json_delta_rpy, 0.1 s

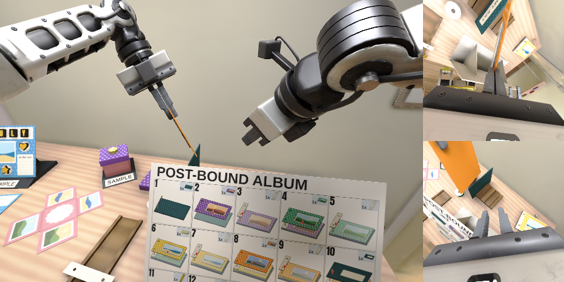R 433 -122 1111, 63 19 -75, 54 -81 24, 22. L 528 48 1127, -18 -43 -88, 28 -88 38, 1. Base. Camera 130 -9 1275, 87 -8 -49, -9 -100 0

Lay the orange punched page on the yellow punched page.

{"right": {"position": {"x": -8.1, "y": 12.1, "z": 14.3}, "rotation": {"roll": -0.4, "pitch": -2.6, "yaw": 2.8}}, "left": {"position": {"x": -4.4, "y": -1.9, "z": 4.6}, "rotation": {"roll": -2.1, "pitch": 2.8, "yaw": 1.7}, "grip": 0.00}}
